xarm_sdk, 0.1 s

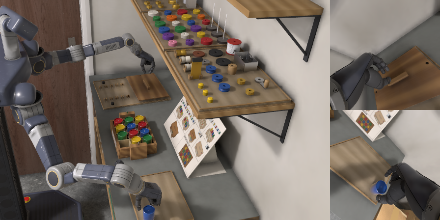R 506 -576 918, -1 0 -100, 97 23 0, 42, tips 15 8 124, 15 85 125, 7 44 74, -10 40 66, -21 39 59. L 710 420 949, 0 0 -100, -100 -9 0, 16, tips 15 -32 124, 23 -63 125, 6 -62 125, -10 -40 66, -21 -39 60. Base. Camera 269 -1533 2026, 23 80 -56, 97 -24 5
right.set_servo_cartesian([505.6, -576.3, 918.5, -179.7, -0.3, 103.2])
right.set_gripper_position(370)
right.move_thumb(14.7, 7.8, 124.4)
right.move_index(15.3, 85.4, 125.0)
right.move_middle(6.5, 43.8, 74.0)
right.move_ring(-9.6, 40.5, 66.0)
right.move_little(-21.0, 39.1, 59.5)
left.set_servo_cartesian([709.8, 419.8, 949.3, -179.7, 0.2, -84.7])
left.set_gripper_position(141)
left.move_thumb(15.4, -31.5, 124.4)
left.move_index(23.2, -62.6, 125.5)
left.move_middle(5.9, -62.4, 125.1)
left.move_ring(-9.7, -40.1, 65.8)
left.move_little(-20.9, -38.8, 59.8)
base.move(0.0, 0.0, 0.0)

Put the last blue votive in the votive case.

right.set_servo_cartesian([506.3, -585.5, 917.2, -180.0, 0.0, 102.4])
right.set_gripper_position(371)
right.move_thumb(14.6, 8.1, 124.4)
right.move_index(15.4, 85.5, 125.0)
right.move_middle(6.5, 43.4, 73.6)
right.move_ring(-9.7, 40.6, 65.3)
right.move_little(-21.7, 38.8, 59.5)
left.set_servo_cartesian([709.8, 419.7, 949.3, -179.8, 0.2, -84.7])
left.set_gripper_position(139)
left.move_thumb(15.4, -32.2, 124.4)
left.move_index(23.2, -62.7, 125.5)
left.move_middle(5.8, -61.9, 125.1)
left.move_little(-21.0, -38.8, 59.7)
